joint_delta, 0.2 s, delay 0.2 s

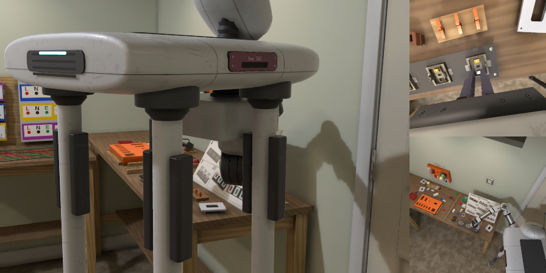R joints -21 110 -100 105 -74 81 146, 400 457 910, 7 -6 -100, -39 -92 2, 14. Torso joints 609. Base. Camera -620 -678 1348, 72 68 -17, 69 -72 1

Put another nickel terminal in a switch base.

R493490552443506566468500 B500500500
